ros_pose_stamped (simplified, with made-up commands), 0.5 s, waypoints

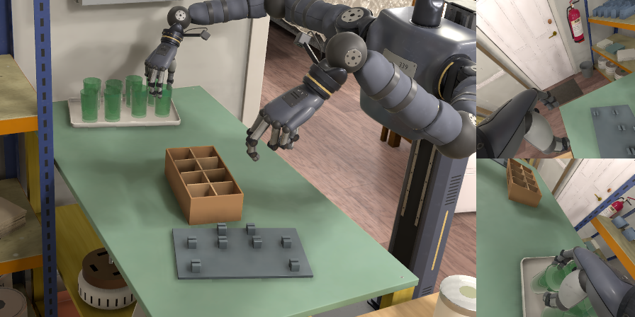R 480 -578 886, 0 0 -100, 83 56 0, 53, tips 15 13 124, 24 81 125, 6 82 125, -10 40 66, -21 39 60. L 690 291 1149, -2 -17 -98, -100 -2 2, 64, tips 15 -7 124, 24 -85 126, 6 -87 125, -10 -40 67, -22 -39 60. Base. Camera 1432 1296 1771, -49 -74 -46, -85 51 9
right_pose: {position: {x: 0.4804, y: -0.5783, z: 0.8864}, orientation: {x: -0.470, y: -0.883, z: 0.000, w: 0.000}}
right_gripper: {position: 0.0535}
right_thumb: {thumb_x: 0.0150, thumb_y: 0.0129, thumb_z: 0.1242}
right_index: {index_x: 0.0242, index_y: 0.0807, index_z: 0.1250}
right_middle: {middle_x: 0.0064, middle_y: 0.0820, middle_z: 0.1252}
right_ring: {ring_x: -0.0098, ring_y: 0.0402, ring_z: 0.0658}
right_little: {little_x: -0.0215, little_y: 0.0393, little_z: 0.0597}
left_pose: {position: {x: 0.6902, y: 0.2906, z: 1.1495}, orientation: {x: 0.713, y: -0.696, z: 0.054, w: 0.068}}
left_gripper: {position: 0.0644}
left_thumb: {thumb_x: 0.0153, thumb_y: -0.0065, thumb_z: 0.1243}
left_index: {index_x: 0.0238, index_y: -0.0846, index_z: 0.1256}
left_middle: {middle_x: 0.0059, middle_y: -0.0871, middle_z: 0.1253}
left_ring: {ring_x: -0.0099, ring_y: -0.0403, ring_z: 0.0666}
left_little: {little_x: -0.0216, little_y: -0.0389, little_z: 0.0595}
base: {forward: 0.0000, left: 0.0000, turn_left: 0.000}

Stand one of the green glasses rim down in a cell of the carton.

right_pose: {position: {x: 0.4798, y: -0.5786, z: 0.8920}, orientation: {x: -0.470, y: -0.883, z: 0.001, w: -0.001}}
right_gripper: {position: 0.0475}
right_thumb: {thumb_x: 0.0155, thumb_y: 0.0176, thumb_z: 0.1238}
right_index: {index_x: 0.0232, index_y: 0.0768, index_z: 0.1251}
right_middle: {middle_x: 0.0064, middle_y: 0.0767, middle_z: 0.1248}
right_ring: {ring_x: -0.0098, ring_y: 0.0401, ring_z: 0.0659}
right_little: {little_x: -0.0216, little_y: 0.0395, little_z: 0.0591}
left_pose: {position: {x: 0.6688, y: 0.2252, z: 1.1434}, orientation: {x: 0.712, y: -0.675, z: 0.120, w: 0.152}}
left_gripper: {position: 0.0534}
left_thumb: {thumb_x: 0.0153, thumb_y: -0.0154, thumb_z: 0.1238}
left_index: {index_x: 0.0238, index_y: -0.0804, index_z: 0.1251}
left_middle: {middle_x: 0.0062, middle_y: -0.0807, middle_z: 0.1248}
left_ring: {ring_x: -0.0099, ring_y: -0.0404, ring_z: 0.0655}
left_little: {little_x: -0.0215, little_y: -0.0389, little_z: 0.0595}
